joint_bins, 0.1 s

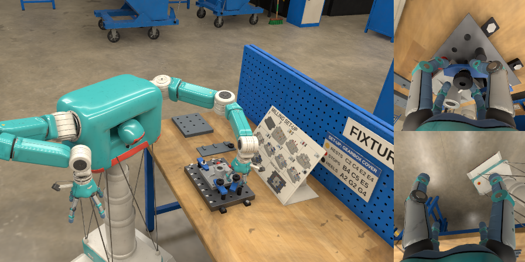R joints 124 101 -124 139 -79 73 133, 289 -360 166, -1 0 -100, -17 98 0, 126, tips 0 -73 123, 72 0 123, 0 72 123, -72 0 123. L joints 84 39 -80 63 -85 94 14, 543 234 87, -18 11 -98, 88 -43 -21, 54, tips 0 34 123, 34 0 123, 0 -34 123, -34 0 123. Torso joints 448. Base. Camera 1128 -865 1079, -51 68 -53, 77 63 6

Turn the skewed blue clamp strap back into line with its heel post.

128 128 128 128 128 128 128 255 128 128 128 128 128 128 128 128 128 128 128 128 128 128 128 128 128 128 128 80 128 128 128 128 128 128 128 128 128 128 128 128 128 128 128 128
